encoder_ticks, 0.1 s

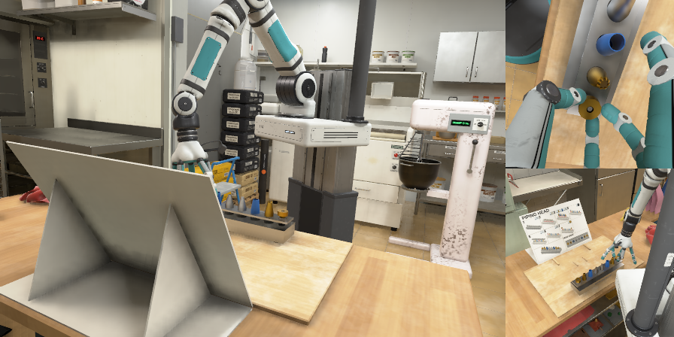R joints -9 35 119 26 30 -12, 486 128 85, -6 21 -98, 100 -2 -7, 27, tips 0 -21 145, 90 -29 144, 16 15 146, -9 19 146, -98 -32 141. Torso joints 821. Base. Camera 830 1071 361, -48 -85 -19, -87 48 6
1940,2443,3402,2342,2393,1917,27,0,-21,145,90,-29,144,16,15,146,-9,19,146,-98,-32,141,821,0,0,2048

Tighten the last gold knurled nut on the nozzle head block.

1935,2455,3377,2298,2432,1817,34,0,-24,145,92,-29,144,18,19,146,-12,22,145,-99,-32,141,821,0,0,2048
